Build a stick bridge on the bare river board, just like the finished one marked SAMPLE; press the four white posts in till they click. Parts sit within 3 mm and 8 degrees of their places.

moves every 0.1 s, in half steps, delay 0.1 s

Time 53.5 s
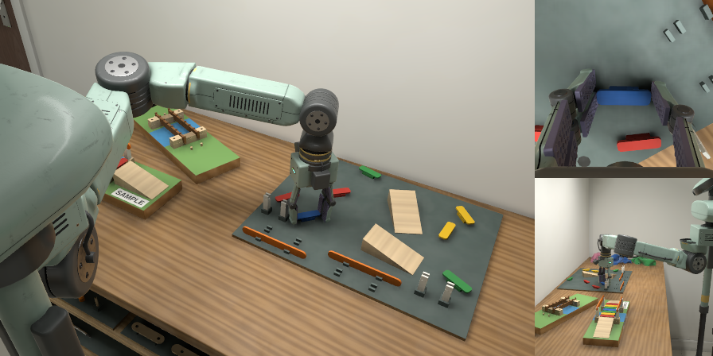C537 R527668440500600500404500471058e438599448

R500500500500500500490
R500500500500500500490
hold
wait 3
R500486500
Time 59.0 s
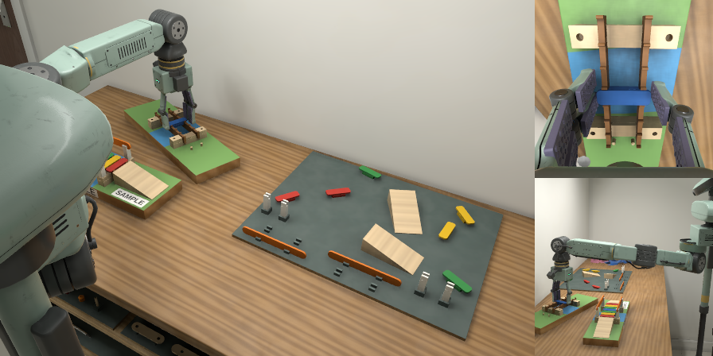C537 R446658521500600500422500438057e397603444

hold
hold
hold
hold
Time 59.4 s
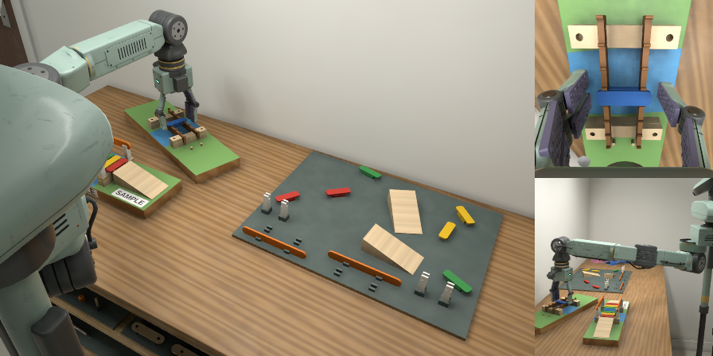C537 R446658521500600500422500438072e397603444

hold
hold
R500492500
R500480500
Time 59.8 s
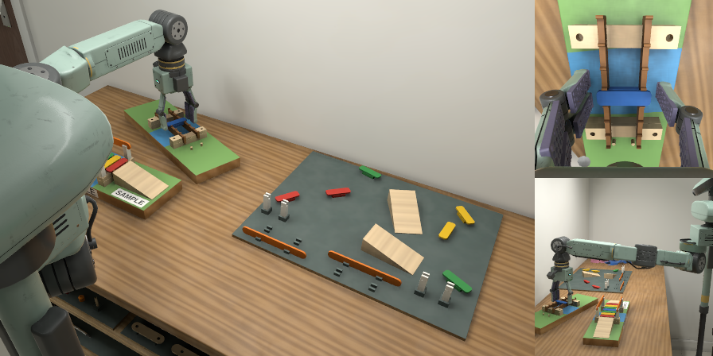C537 R446658521500600500422500438068e397603444

R506468495500500500504
R517464486
R534468473500502500500
R554474456500504500500e502488499
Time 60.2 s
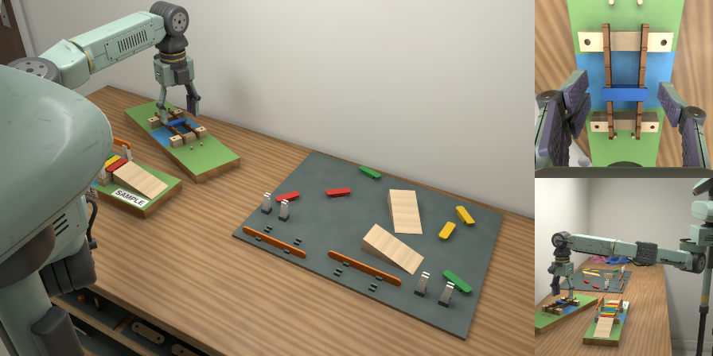C537 R448652519500600500421500438072e398601444

R569484440500510500500
R581494429500514500500
R586500428499518498500
R589502425497522500500
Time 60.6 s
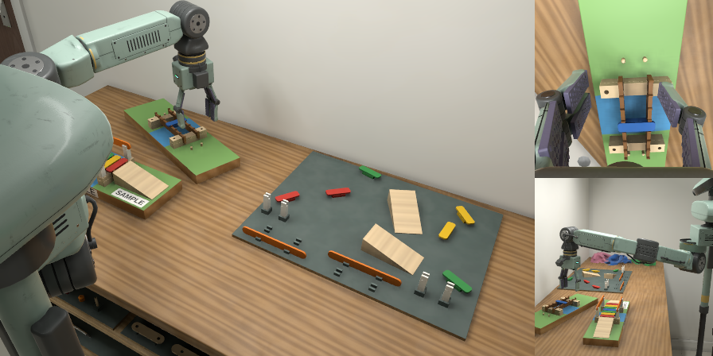C537 R463649506500600501417500444072e398598443

R589504425497526500500
R589506425500528500500
R589506425500530500500
R587506427499530498500
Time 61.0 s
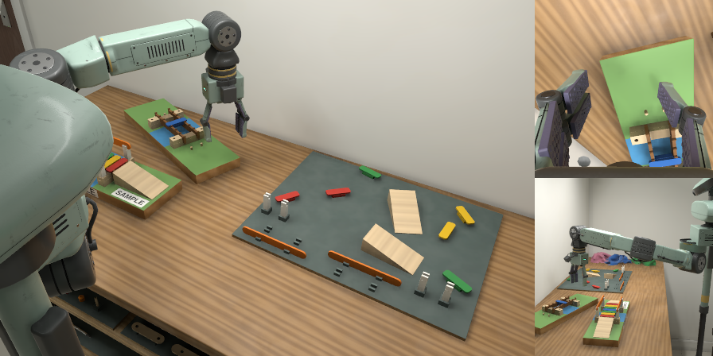C537 R481650491500600501408500461072e402597444

R590506424499532498500
R589506422499530498500
R589504422500532500500e559504513
R589504425500530500500e564510513
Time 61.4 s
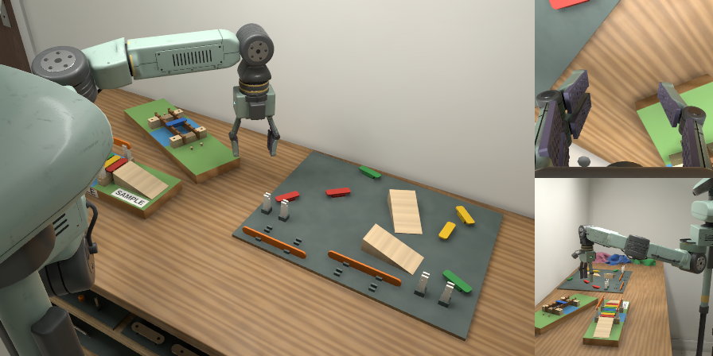C537 R499651475500600500402500482072e412596446

R587506427499530498500e570508510
R587506427499530498500
R587506424500530500500
R589504425500530500500
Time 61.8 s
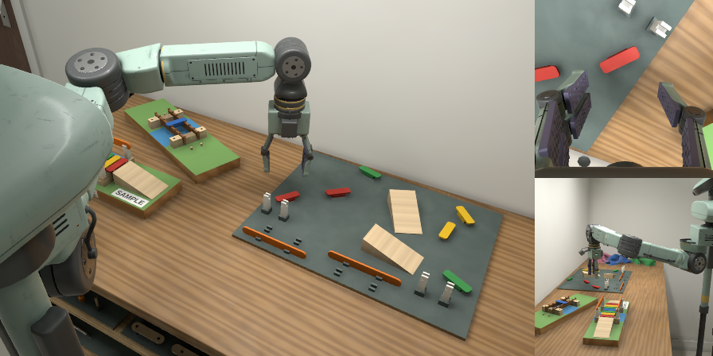C537 R517652459500600500400500504072e426598448

R590506424500532500500
R587506427499530498500
R589506422499532498500
R587504427500530500500
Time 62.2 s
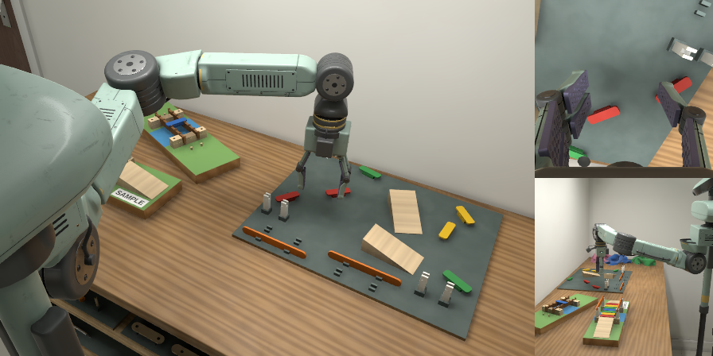C537 R535653444500600500403500525072e443598447

R589504425500530500500
R589506425500530497500
R590506424500532497500
R587506427502530499500
